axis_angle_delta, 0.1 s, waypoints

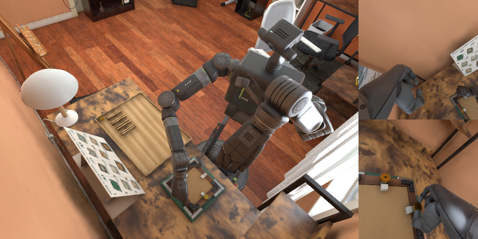R 561 -63 54, 0 0 -100, 77 63 0, 10, tips 17 29 107, 18 64 107, 7 44 64, -10 41 57, -22 41 52. L 581 35 621, 0 0 -100, -97 25 0, 6, tips 17 -32 106, 18 -62 108, 6 -43 74, -10 -41 66, -22 -39 59. Base. Camera 893 35 1145, -53 -27 -81, -56 82 8

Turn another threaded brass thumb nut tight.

right position: -0.1 0.0 -0.1; rotation: 0.00 0.00 -1.00 33.4; gripper: 0.0; thumb: 0.1 0.9 -0.4; index: 0.1 -0.9 -0.4; middle: 0.0 0.1 -0.1; ring: 0.0 0.1 -0.1; little: 0.0 0.1 -0.1
left position: 0.0 0.0 0.0; gripper: 0.6; thumb: 0.0 0.0 0.1; index: 0.0 0.0 0.0; middle: 0.0 0.0 0.0; ring: 0.0 -0.1 0.0; little: 0.0 0.0 0.0
base: 0.0 0.0 0.0
